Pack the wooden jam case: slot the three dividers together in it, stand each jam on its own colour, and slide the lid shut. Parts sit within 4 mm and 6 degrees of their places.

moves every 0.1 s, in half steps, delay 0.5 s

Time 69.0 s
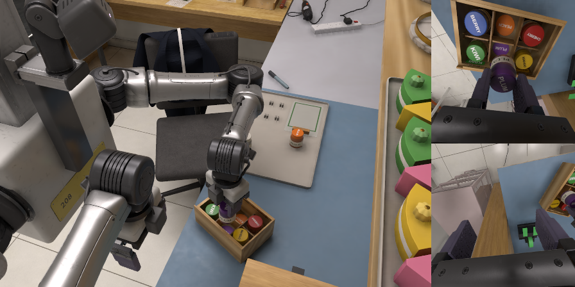C545 R463644335500600500534500594094e433614260 L502683379500600500569500427037e516649459

L499560501500500500500
L500560500
L500550500
L500540500
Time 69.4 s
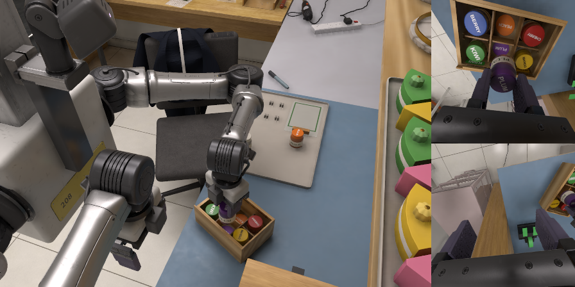C545 R463644335500600500534500594094e433614260 L501685380500600500569499427037e516650460

L500530500
L500516500
hold
hold
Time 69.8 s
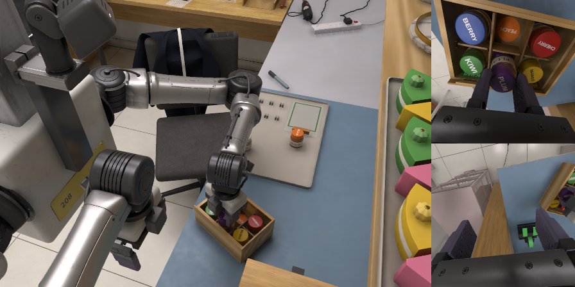C545 R463644335500600500534500594094e433614260 L501695381500600500568500427037e515656461

L500500500500500500515
hold
hold
hold
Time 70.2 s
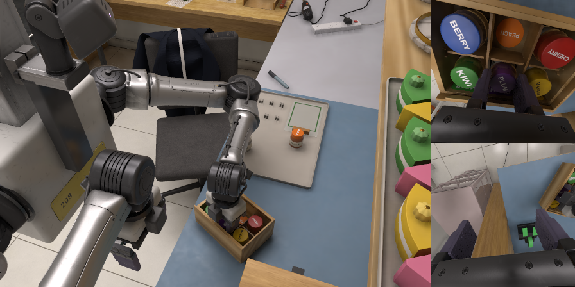C545 R463644335500600500534500594094e433614260 L501703381500600500568500427037e514660461

hold
hold
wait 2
L500490500
L500468500
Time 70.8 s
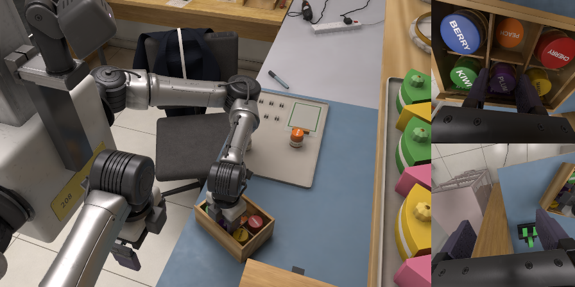C545 R463644335500600500534500594094e433614260 L501703381500600500568500427048e514660461

L506450505e506466502
L512440516
L526448537
L545470564
L559492582
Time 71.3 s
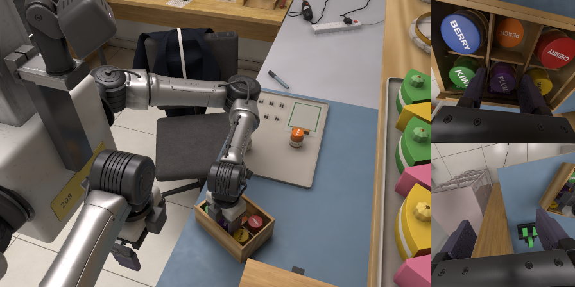C545 R463644335500600500534500594094e433614260 L501703381500600500568500427052e514660461

L563502588
L565506590
L565506590
L565508590
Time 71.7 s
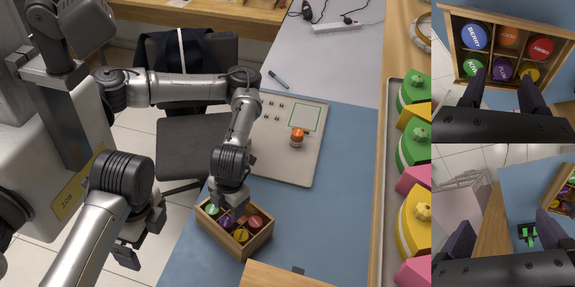C545 R463644335500600500534500594094e433614260 L504691384500600500568500427052e514653465

L565508590e465488563
L565508590
L565506590
L565506590
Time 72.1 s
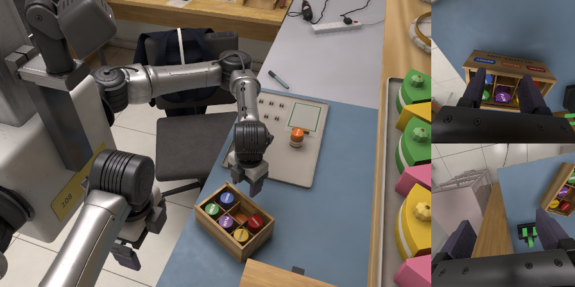C545 R463644335500600500534500594094e433614260 L515690400500600500568500427052e509651484

L565506590
L563506588
L565506587
L565508587
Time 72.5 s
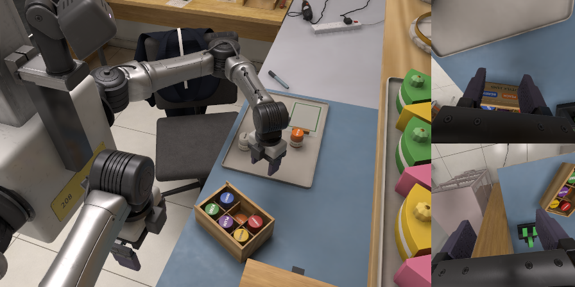C545 R463644335500600500534500594094e433614260 L529692420500600500568500427052e501649498

L563508588e489494512
L554506578e493494507
L542504558e497496503
L526504534
